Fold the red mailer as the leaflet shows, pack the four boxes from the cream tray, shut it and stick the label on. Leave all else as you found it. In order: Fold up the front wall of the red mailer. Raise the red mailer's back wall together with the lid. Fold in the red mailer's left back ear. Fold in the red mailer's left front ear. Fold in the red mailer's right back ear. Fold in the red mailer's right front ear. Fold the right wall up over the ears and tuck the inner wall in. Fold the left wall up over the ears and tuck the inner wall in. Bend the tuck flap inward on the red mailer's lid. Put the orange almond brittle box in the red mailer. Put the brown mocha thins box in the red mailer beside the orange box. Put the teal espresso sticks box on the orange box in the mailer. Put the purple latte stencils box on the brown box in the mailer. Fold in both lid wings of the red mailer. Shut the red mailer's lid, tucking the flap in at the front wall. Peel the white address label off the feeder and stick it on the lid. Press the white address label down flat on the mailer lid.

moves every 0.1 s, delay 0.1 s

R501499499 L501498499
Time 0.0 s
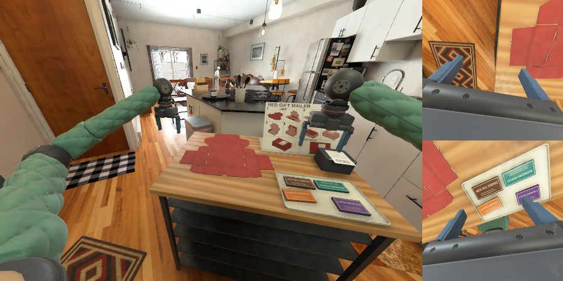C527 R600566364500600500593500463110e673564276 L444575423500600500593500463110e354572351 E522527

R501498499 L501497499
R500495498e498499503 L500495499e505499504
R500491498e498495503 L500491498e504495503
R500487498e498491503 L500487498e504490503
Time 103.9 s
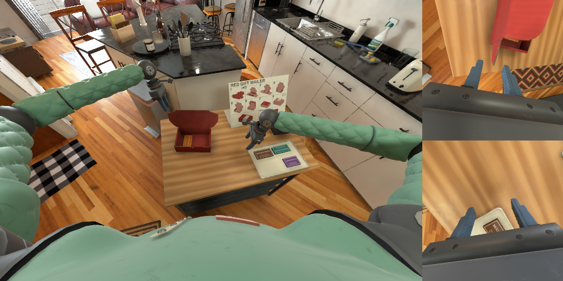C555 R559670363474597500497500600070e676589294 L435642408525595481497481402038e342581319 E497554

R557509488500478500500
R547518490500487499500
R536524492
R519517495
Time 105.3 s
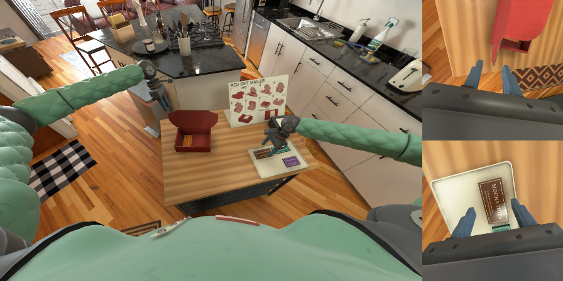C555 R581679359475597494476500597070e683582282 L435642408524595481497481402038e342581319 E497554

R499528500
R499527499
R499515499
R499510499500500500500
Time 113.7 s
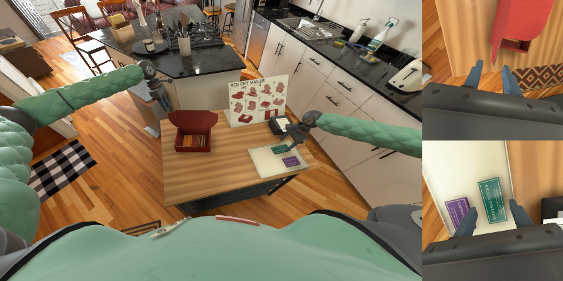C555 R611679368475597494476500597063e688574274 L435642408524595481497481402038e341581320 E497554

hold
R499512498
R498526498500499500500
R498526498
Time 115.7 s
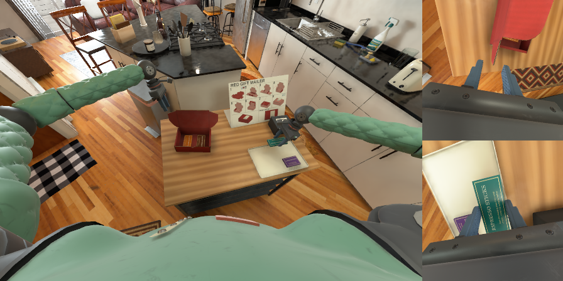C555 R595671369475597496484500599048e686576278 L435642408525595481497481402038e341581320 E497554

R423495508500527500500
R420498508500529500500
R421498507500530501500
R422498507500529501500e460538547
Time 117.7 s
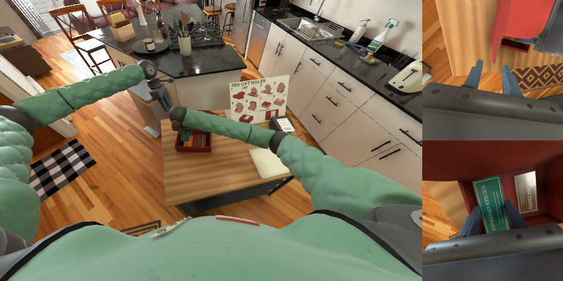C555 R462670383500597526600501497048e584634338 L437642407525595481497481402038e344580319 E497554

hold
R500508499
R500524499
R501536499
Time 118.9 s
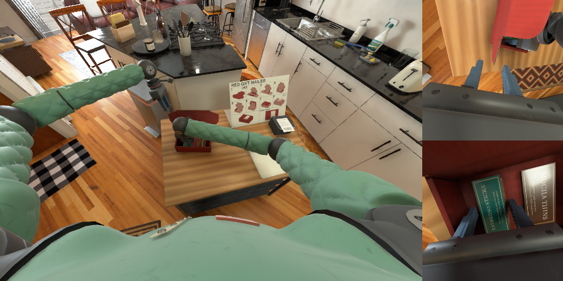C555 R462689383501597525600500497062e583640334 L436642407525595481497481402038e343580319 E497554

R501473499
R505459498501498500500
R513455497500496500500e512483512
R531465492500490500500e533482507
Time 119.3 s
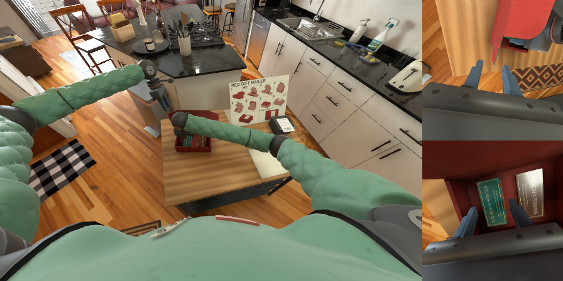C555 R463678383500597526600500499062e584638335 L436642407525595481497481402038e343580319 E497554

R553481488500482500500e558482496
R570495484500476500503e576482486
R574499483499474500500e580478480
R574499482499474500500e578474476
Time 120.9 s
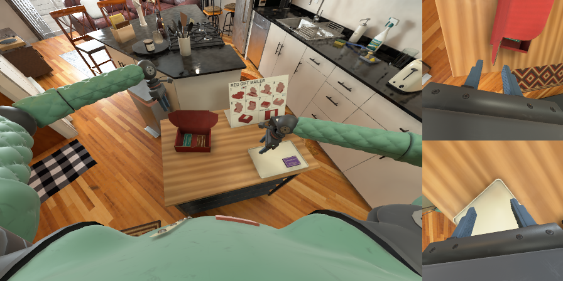C555 R574670357474596505520500598068e683581283 L435642408525595481497481402038e342581319 E497554

R573498481500474499500
R569500482500476499504
R563505484500480500500
R554513487500486500500
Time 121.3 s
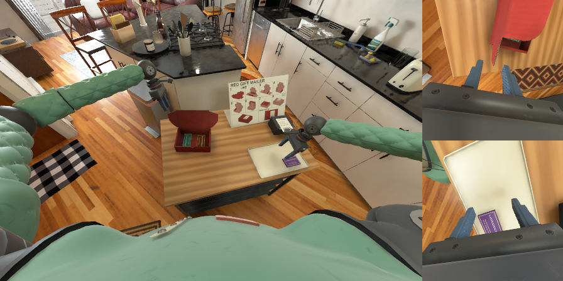C555 R604671350474597496485500599072e691567265 L435642408524595481497481402038e341581320 E497554

R544522490
R529522493500498499500
R512511496
hold
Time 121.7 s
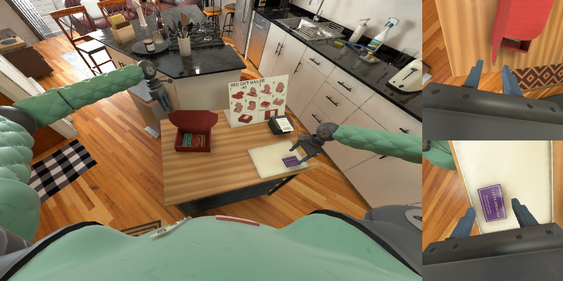C555 R620679347475597494476500597072e693562258 L435642408524595481497481402038e341581320 E497554

hold
hold
R500513498
R500527498
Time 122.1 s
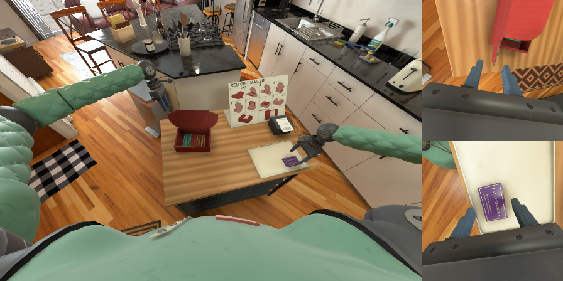C555 R620679347475597494476500597072e693562258 L435642408525595481497481402038e341581320 E497554

R499526498500499500500
R499516500
R499510499
R499508499501500500487
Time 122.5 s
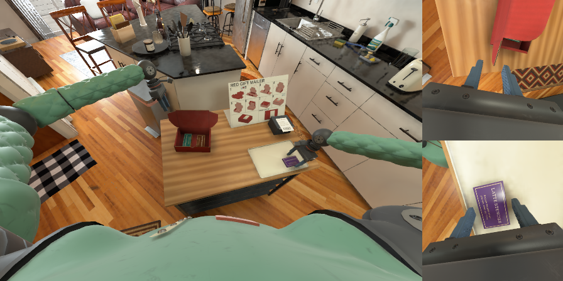C555 R620690346475597493475500597072e692566260 L435642408524595481497481402038e341581320 E497554

R499504499
hold
hold
R499498499500500500488
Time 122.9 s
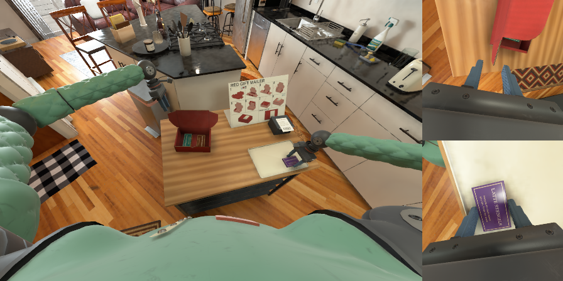C555 R620692347475597494475500597059e692568261 L435642408524595481497481402038e341581320 E497554

hold
R499496500
R496483500
R492469501
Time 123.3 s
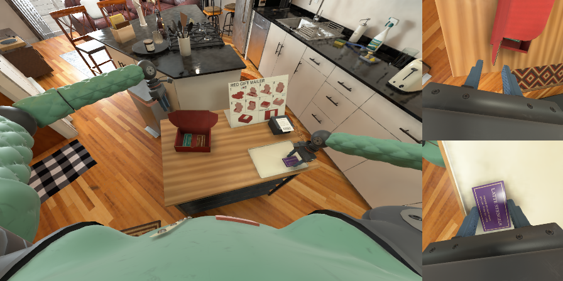C555 R620691347475597494475500597056e692568261 L435642408524595481497481402038e341581320 E497554

R483457503500501500500
R472455505500502500500
R459462509500508500500e496504517
R449474513499514500500
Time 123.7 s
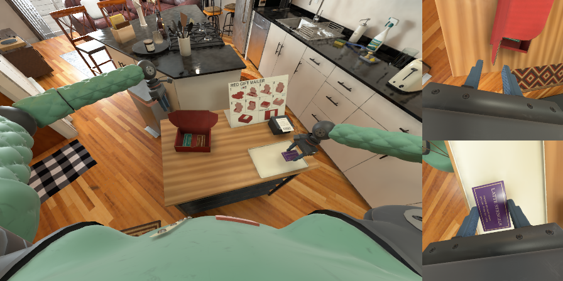C555 R612674349475597495478499597056e692564260 L435642408524595481497481402038e341581320 E497554

R438485517500521500500
R430494518500527500500
R429499518500529500500
R425499518500530500500
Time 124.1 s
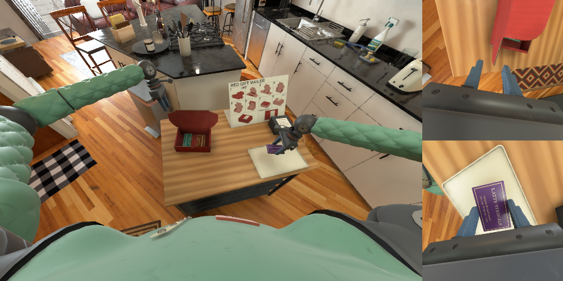C555 R586670356475597502510500599056e689571271 L435642408524595481497481402038e342581320 E497554

R427498518501530500500e469542553
R428498518501530500500e464543554
R427499519500530500500e457546556
R429499518500530500500e451548554
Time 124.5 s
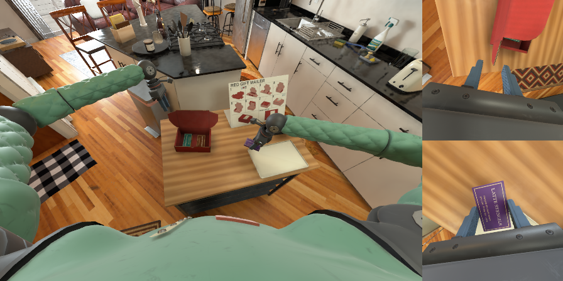C555 R556670364478597513551500586056e677588292 L435642408524595481497481402038e342581320 E497554

R429499518500530500500e445547552
R429499518501530500500e438547550
R429498517501529500500e432544548
R428499517501530500500e426542546
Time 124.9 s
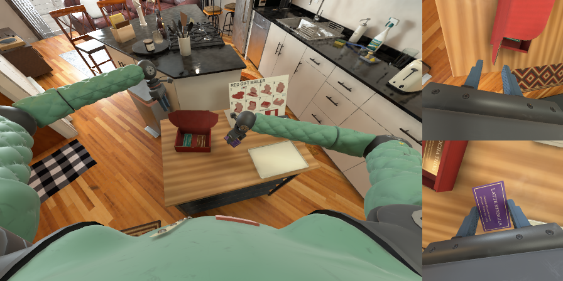C555 R527670372486597521582500557056e656607312 L436642408525595481497481402038e342581319 E497554

R430498517500529500500e424537541
R430499517500529500500e419534537
R430499517501530500500e416531531
R435499515501528500500e419526525
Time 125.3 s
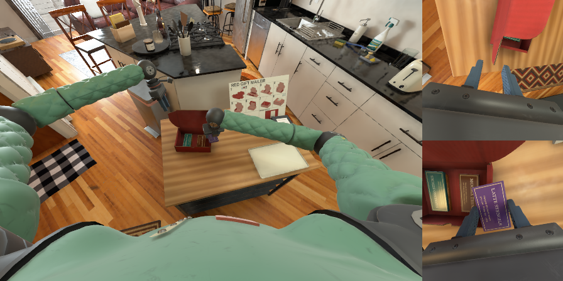C555 R498670379496597525598500519056e626623329 L436642407525595481497481402038e342580319 E497554

R459498509501518500500
R485498503
hold
R504499499500500501500
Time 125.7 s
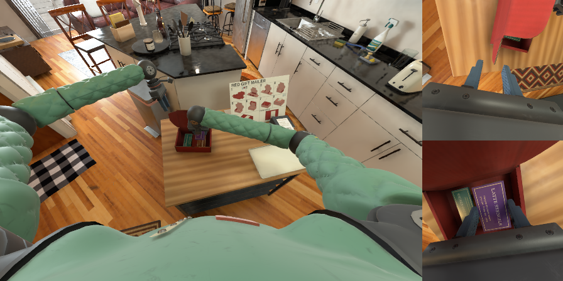C555 R484670383501597526600499497056e605630335 L437642407525595481497481402038e344580319 E497554

R502502499
R501516499
R500531499
R501538499
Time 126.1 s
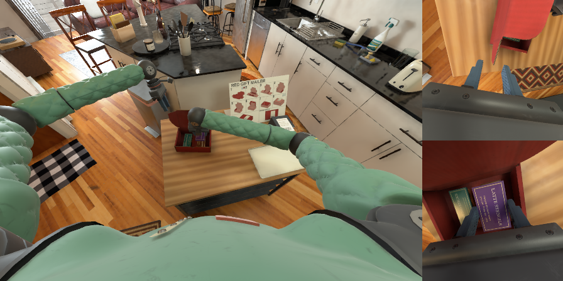C555 R484675383501597526600500497056e604631335 L436642407525595481497481402038e343580319 E497554

R501534499e496509494
R502526499
R501516499500500500510
R501508498500500500500
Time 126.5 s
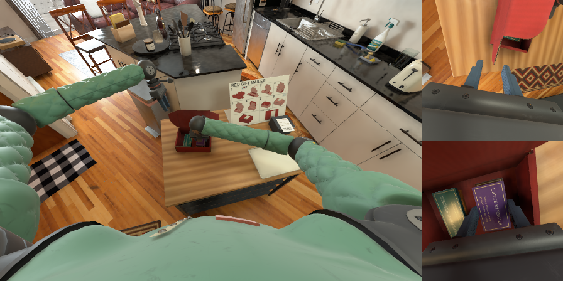C555 R484688383501597526600500497056e604635331 L436642407525595481497481402038e343580319 E497554

R500501499500500500514
hold
R501496499
R501482499
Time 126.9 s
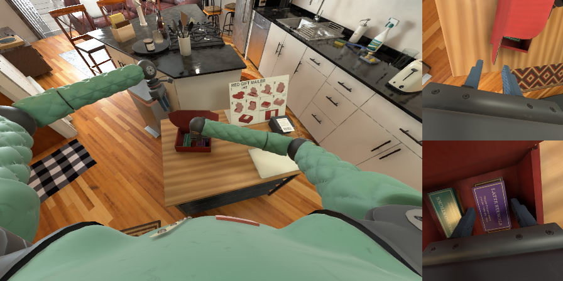C555 R484689383501597525600499497070e604636330 L436642407525595481497481402038e343580319 E497554

R501466499501499500500
R504455499500497500500e503483513
R508452497499493499490e507478515
R517455494499484496500e516473515
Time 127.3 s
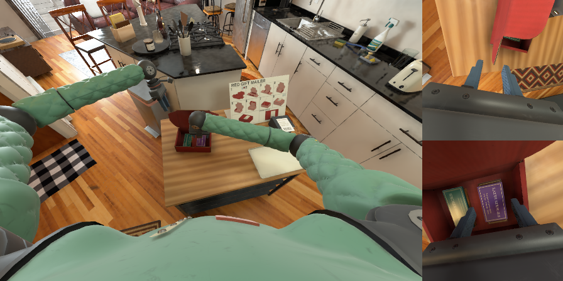C555 R485676383501597526600499500070e605632333 L436642407525595481497481402038e343580319 E497554

R524462490498475494481e523470512
R530465490497470493500e529466510
R530466490497470493494e529465509
R530467492497469494500
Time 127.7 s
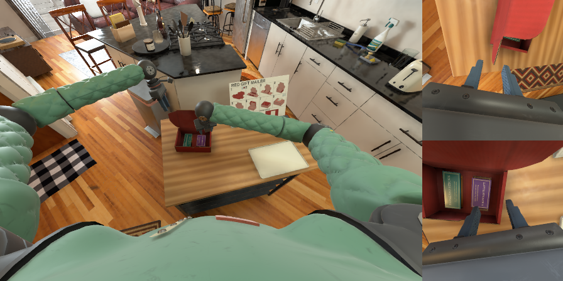C555 R494660379500597523593492535045e615620337 L436642407525595481497481402038e343580319 E497554

R528468496497468495500
R525470504497468499500
R522472510496468502496
R520473514496468504500
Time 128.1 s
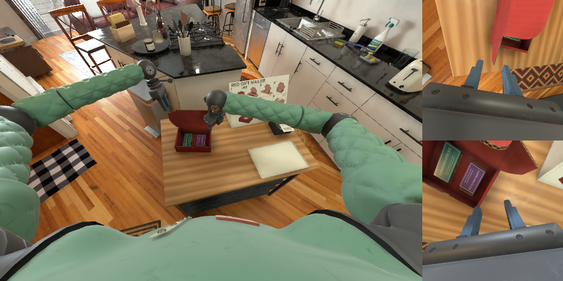C555 R505647379495598519569490572041e628606339 L436642407525595481497481402038e342580319 E497554

R519474516496469505500
R517476518495471506500
R513482520495473506500
R507492526494478505500
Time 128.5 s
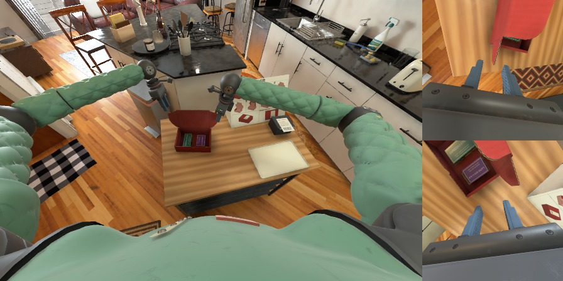C555 R512638386482598507532499595041e638596336 L436642407525595481497481402038e342580319 E497554

R501502531492482505497
R495509534491486505500e477501516
R494511535491488505500e473504517
R496506522494493503500
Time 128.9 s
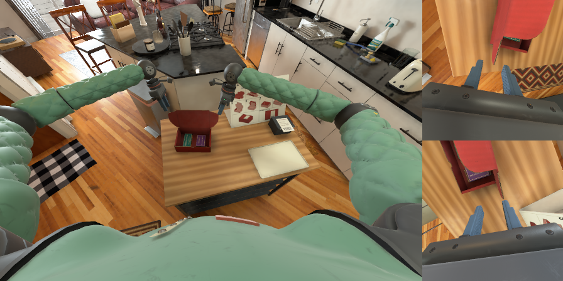C555 R511640400475596490507512599038e635594339 L436642407525595481497481402038e342580319 E497554

R499502506
R501498498
hold
hold
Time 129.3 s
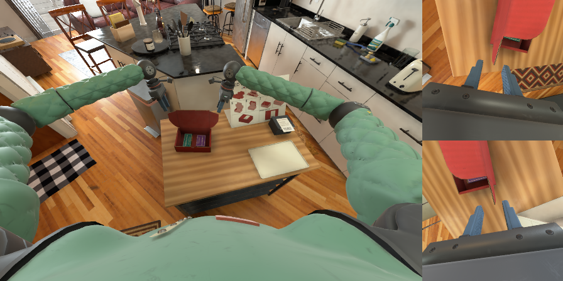C555 R511641403474595485503516599038e631595341 L436642407525595481497481402038e342580318 E497554

hold
hold
hold
hold
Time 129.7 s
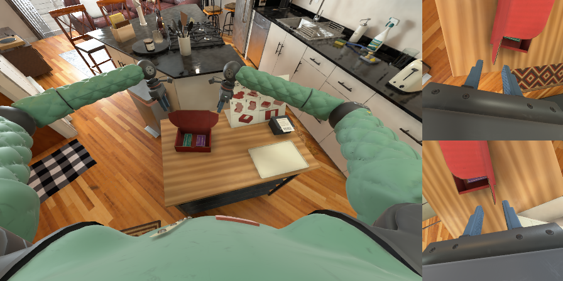C555 R511641403474595486503516599038e631595342 L436642407525595481497481402038e342580318 E497554

R503499499
hold
hold
hold
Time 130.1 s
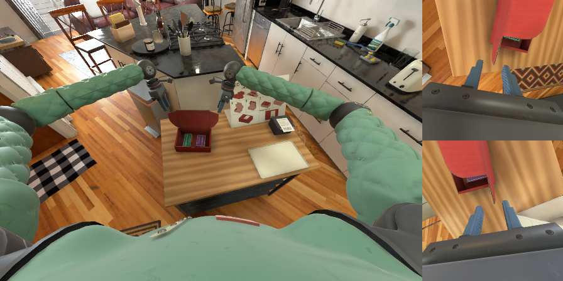C555 R511641403474595486503516599038e631595341 L436642407525595481497481402038e342580318 E497554

R495516497 L506514494501500500500
R490531496500499500497 L510528490502500499497
R490530495 L509527490502500499500
R495516497 L505515495
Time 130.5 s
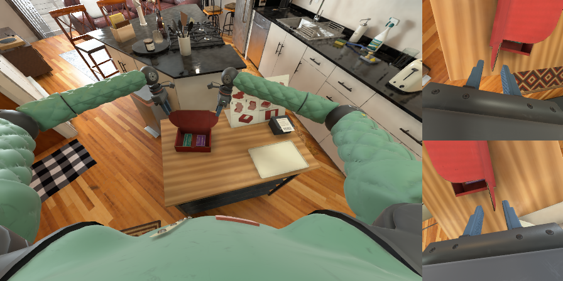C555 R508649403474595485502516599036e629598341 L438650405525595483497483402035e342583318 E497554

R499506497 L503506497
R501501498
hold
R501498499500500500483 L501498499500500500483
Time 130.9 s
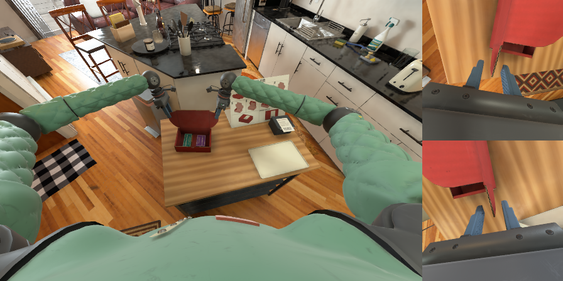C555 R508653402474595485502516599035e628601341 L439653404526595483497483401035e343586317 E497554

hold
hold
hold
R500499499500500501482 L501498499500500500482
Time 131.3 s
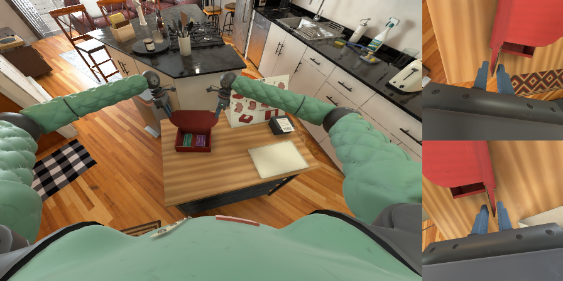C555 R508653402474595485502516599018e628601341 L439653404526595483497483401018e343586317 E497554

hold
hold
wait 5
L502497498
L503496497
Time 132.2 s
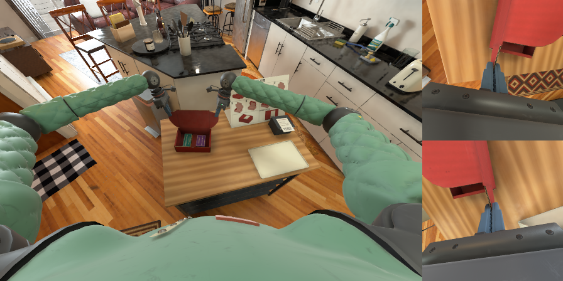C555 R507653402474595485502516599002e628601341 L439653404526595483497483401002e342586317 E497554

R501498499
L503497498500500500500
hold
L502498499
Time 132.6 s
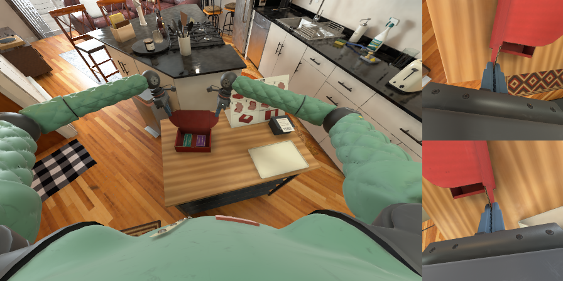C555 R508652402473595485502516599002e629601340 L439652404525595483497484401002e342585317 E497554

R499499495502507499500 L502498495502493500500
R498498489504520497500 L503497489504480502500e493499492
R497497483506530496500 L505496483506471503500e488497487
R496498481506533496500 L506496481506467503500
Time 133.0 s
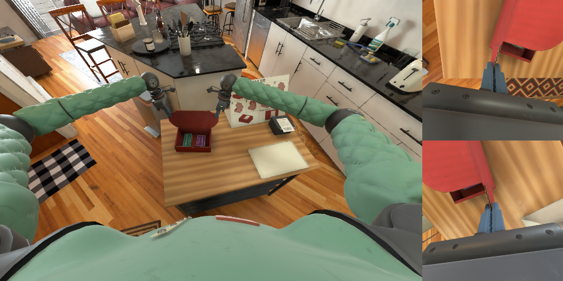C555 R507652400474596493520512597002e630601339 L439652401525596492515487402002e340585314 E497554

R494498482506533497500 L507497482506466502500
R493499484506534498500 L508498484506466501500
R492501485506534499500 L509499485506467501500
R491502486506533500500e488514500 L510500486505467500500
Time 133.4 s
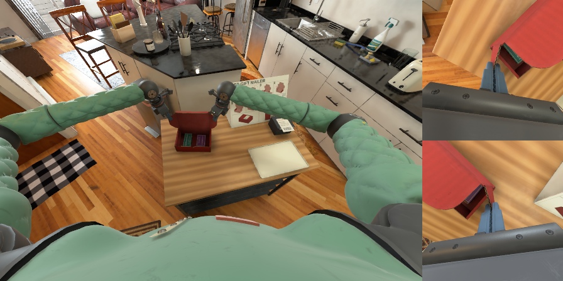C555 R505652394480597514563502577002e633604337 L441652395521597512559497420002e334585307 E497554

R490501487506533500500 L511500486506467499500
R490501487506532501500 L512500487506467498500
R490502488506532502500 L512501488506468497500
R489503490506533503500 L513501490506467497500e510518505
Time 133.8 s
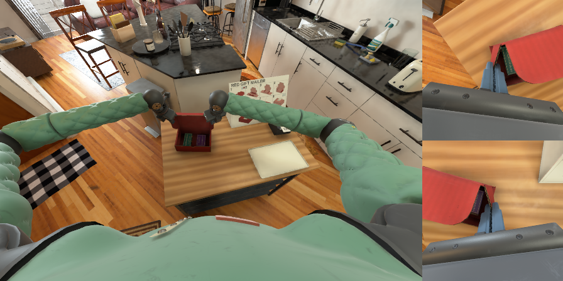C555 R501653388491595531594498534002e626613336 L445653389510595530592502461002e334591304 E497554

R489503492506533503500 L513501491506467496500e513519507
R489503492506533504500 L513501492506467495500e515521508
R491504491508526503500 L510502491508475496500
R496506489511513502500 L506504490511487497500
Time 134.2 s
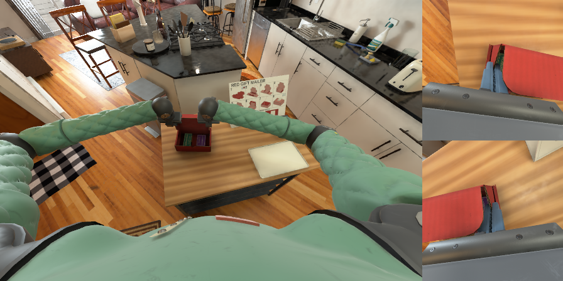C555 R497654386502592540600501493002e618621336 L449654387500592540600499502002e337596305 E497554

R500507488515503500500 L503505488514497498500
R502510486517500499500e506505492 L502508486517500499500
R501511486518499499500 L501509486518501500500
R501513486520498499500 L500511486519502500500
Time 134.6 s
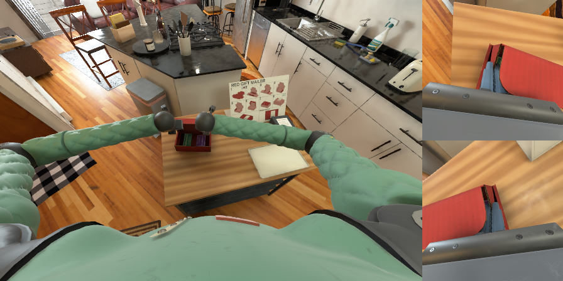C555 R496657381504581558599503488002e617626333 L450657382499581558600496507002e336602300 E497554

R501515487520499499500 L500513487520502500500
R502516488520499498500e502510490 L500513488520502500500
R502512490516498498510e502506494 L501510490516502500500
R502506494508498498500 L501505494508501500500
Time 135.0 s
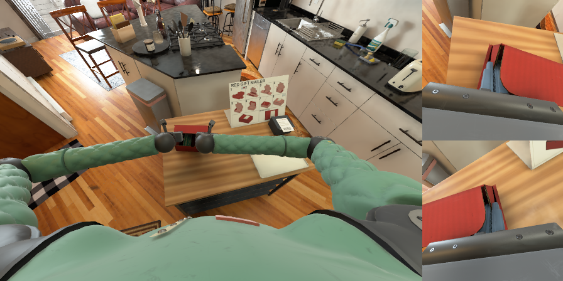C555 R496663377504562578600504492002e619630329 L449663378500562579600495503002e334609290 E497554

R502498494502498498514
R503492491499497497500
R510487488498494496500
R521484488497491493500e525478501
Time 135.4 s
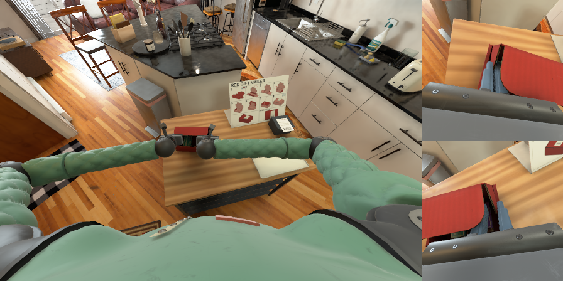C555 R498661373502560580600500497019e622628328 L449664377501559581600495503002e334611287 E497554

R526482489495487489504e531468504
R522481490492484486500e526464509
R512478490489481483507e515463516
R499475488486480480500e499464525
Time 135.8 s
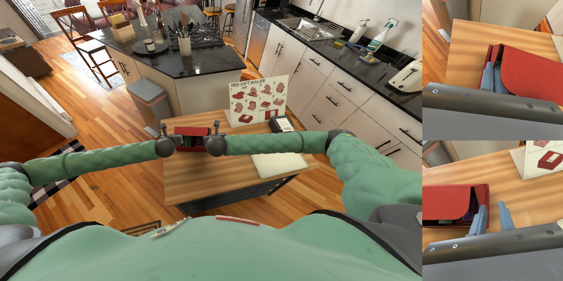C555 R505655370498566575597485516030e631618329 L449664377501559581600495503002e333611288 E497554

R490475488485479479505e486466530
R487477490485479479500e482466532
R484483495484477482500
R481490502484475485500
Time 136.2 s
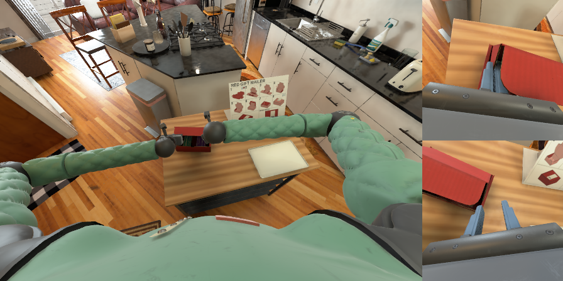C555 R502646366499580559580465549035e628604340 L449664377500559580600495503002e333611287 E497554

R478495508483473487503
R477499512484473489500
R477499513484473491500
R477499513483472491500
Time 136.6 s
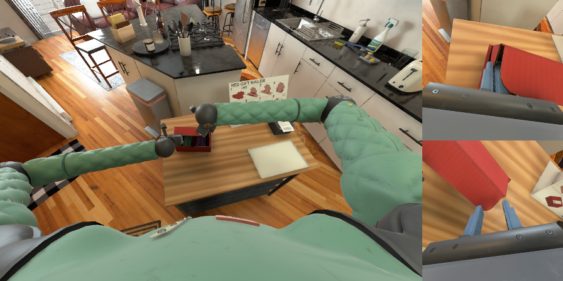C555 R492645369496592538548468582038e621593349 L449664377500559581600495503002e333611287 E497554

R478500512483472491500e473480519
R478500513483472490500
R484499510488478493503
R492498504494489497500
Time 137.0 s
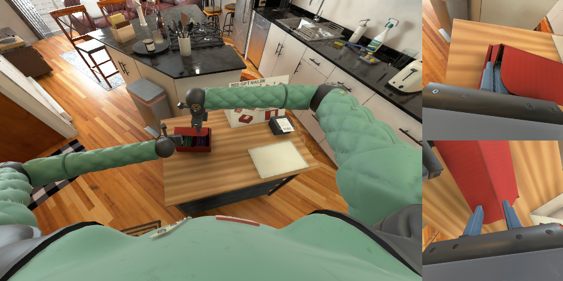C555 R483646375499599514508487599038e611585357 L449664377500559580600495503002e334611287 E497554

R499498500498497499500
R502498498
hold
L501498499
